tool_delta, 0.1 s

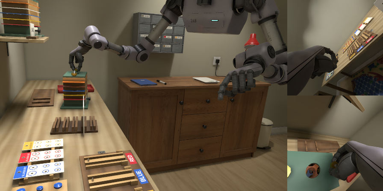R -373 202 1287, 0 100 0, -89 0 45, 20, tips 16 29 124, 22 63 125, 5 66 125, -11 40 61, -27 38 56. L 287 176 641, -10 85 -51, 83 36 44, 0, tips 32 -78 94, 26 -110 121, 5 -40 64, -11 -38 59, -27 -36 54. Base. Camera 396, 1 26 97, 100 -5 0

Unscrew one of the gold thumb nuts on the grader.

R499499499501500444485t500512497i499495499m500492498r500500497l500500498 L501500500t500500500i500501500m500500501r500500500l500500500 B500500500
